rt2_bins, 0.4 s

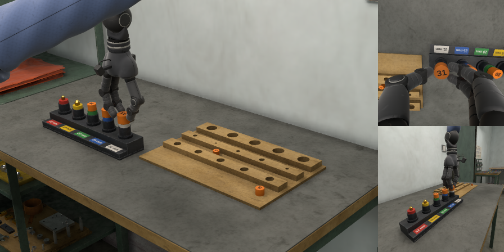R 626 -71 116, 0 4 -100, -12 99 4, 32, tips 0 -29 175, 15 25 177, -15 27 177. Camera -223 -1445 751, 57 72 -39, 78 -63 -4

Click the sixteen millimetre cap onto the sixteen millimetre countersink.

0 129 120 151 128 128 128 194 128 127 128 128 131 128 128 131 129
